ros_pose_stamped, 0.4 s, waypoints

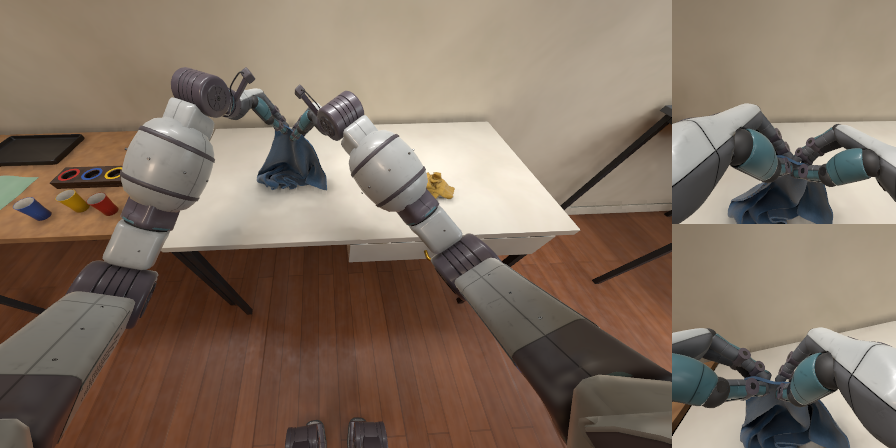R 871 92 337, 21 68 -70, 96 -29 1, 0, tips 21 47 154, 30 68 155, 6 63 156. L 864 131 367, 14 -56 -82, -98 -17 -5, 0, tips 22 -49 154, 31 -66 155, 8 -62 154. Base. Camera 191 -4 748, 60 -3 -80, -5 -100 0
right_pose: {position: {x: 0.8714, y: 0.0917, z: 0.3367}, orientation: {x: -0.739, y: -0.550, z: -0.313, w: 0.230}}
right_gripper: {position: 0.0000}
right_thumb: {thumb_x: 0.0212, thumb_y: 0.0473, thumb_z: 0.1544}
right_index: {index_x: 0.0304, index_y: 0.0677, index_z: 0.1555}
right_middle: {middle_x: 0.0060, middle_y: 0.0632, middle_z: 0.1557}
left_pose: {position: {x: 0.8636, y: 0.1310, z: 0.3667}, orientation: {x: 0.723, y: -0.622, z: 0.246, w: 0.175}}
left_gripper: {position: 0.0000}
left_thumb: {thumb_x: 0.0223, thumb_y: -0.0495, thumb_z: 0.1538}
left_index: {index_x: 0.0307, index_y: -0.0660, index_z: 0.1554}
left_middle: {middle_x: 0.0080, middle_y: -0.0624, middle_z: 0.1544}
base: {forward: 0.0000, left: 0.0000, turn_left: 0.000}

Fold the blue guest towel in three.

right_pose: {position: {x: 0.8599, y: 0.0815, z: 0.3309}, orientation: {x: -0.740, y: -0.542, z: -0.319, w: 0.240}}
right_thumb: {thumb_x: 0.0214, thumb_y: 0.0529, thumb_z: 0.1528}
right_index: {index_x: 0.0299, index_y: 0.0653, index_z: 0.1547}
right_middle: {middle_x: 0.0056, middle_y: 0.0604, middle_z: 0.1550}
left_pose: {position: {x: 0.8599, y: 0.1110, z: 0.3769}, orientation: {x: 0.696, y: -0.686, z: 0.152, w: 0.150}}
left_thumb: {thumb_x: 0.0267, thumb_y: -0.0887, thumb_z: 0.1343}
left_index: {index_x: 0.0283, index_y: -0.0396, index_z: 0.1426}
left_middle: {middle_x: 0.0064, middle_y: -0.0497, middle_z: 0.1472}
base: {forward: 0.0001, left: 0.0000, turn_left: 0.000}
